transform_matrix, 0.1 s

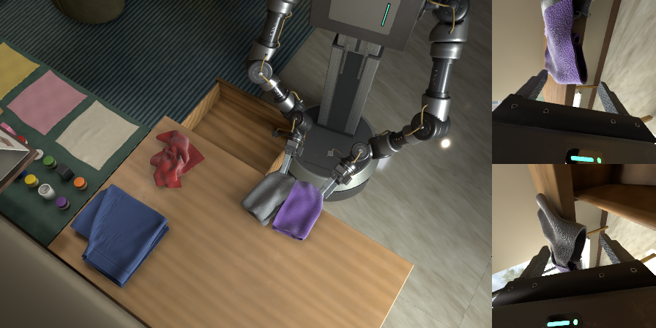R 537 -100 805, 92 1 -38, -38 -4 -92, 96. L 571 78 809, 86 -35 -38, -34 16 -93, 95. Base. Camera 1339 120 2482, -41 -20 -89, -38 92 -3
right matrix: 0.027 -0.379 0.925 0.537 -0.999 -0.037 0.015 -0.100 0.028 -0.925 -0.380 0.805; gripper: 0.096
left matrix: -0.382 -0.341 0.859 0.571 -0.924 0.160 -0.348 0.078 -0.019 -0.926 -0.376 0.809; gripper: 0.095
base: 0.000 0.000 0.000

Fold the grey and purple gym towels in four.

right matrix: 0.028 -0.382 0.924 0.558 -0.999 -0.036 0.015 -0.103 0.027 -0.923 -0.383 0.802
left matrix: -0.383 -0.343 0.858 0.593 -0.923 0.161 -0.349 0.070 -0.018 -0.925 -0.378 0.806
